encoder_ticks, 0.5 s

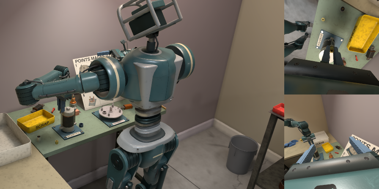R joints 27 11 2 94 90 -79 119, 527 -99 1145, 27 96 -7, 96 -27 6, 110. L joints 62 58 -77 117 -108 87 159, 388 238 971, 0 0 -100, 98 19 0, 12. Torso joints 509. Base. Camera -1000 973 1891, 65 -61 -46, -64 -76 11
2351,2176,2068,3121,3067,1144,3407,110,2754,2704,1171,3374,820,3036,3853,12,509,0,0,2048

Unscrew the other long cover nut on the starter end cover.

2351,2176,2068,3122,3067,1144,3407,110,2749,2707,1173,3379,814,3032,3879,27,509,0,0,2048
